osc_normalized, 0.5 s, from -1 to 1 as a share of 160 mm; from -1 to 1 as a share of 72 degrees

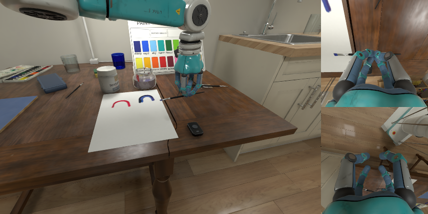R 336 -272 209, 0 1 -100, 0 100 1, 34, tips 0 -24 123, 24 0 123, 0 24 123, -24 0 123. L 578 83 63, 6 -5 -100, 99 -16 6, 1, tips 0 6 123, 8 0 123, 0 -9 123, -8 0 123. Base. Head 20 33. Camera 161 30 272, 79 28 -54, 33 -94 0

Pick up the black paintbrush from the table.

[0.000, 0.000, 0.000, 0.000, 0.000, 0.000, 0.46, 0.000, 0.000, 0.000, 0.000, 0.000, 0.000, 0.000, 0.000, 0.000, 0.000, 0.000, 0.000, 0.390, 0.488, 0.330, -0.221, -0.199, 0.168, 1.00, 0.000, 0.000, 0.000, 0.000, 0.000, 0.000, 0.000, 0.000, 0.000, 0.000, 0.000, 0.000, 0.000, 0.000, 0.000, 0.000, 0.000]
